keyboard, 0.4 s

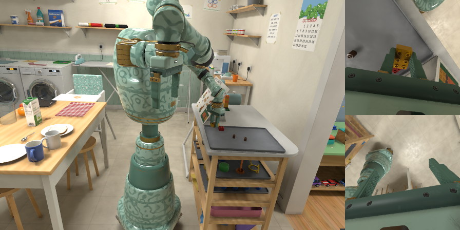R -10 187 593, 0 100 0, -42 0 -91, 110. L 291 551 1245, 0 100 1, -57 -1 82, 31. Base. Camera 610, 2 37 93, 100 -5 0

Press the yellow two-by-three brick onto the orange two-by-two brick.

L> d69 r50 s17 e15 x31
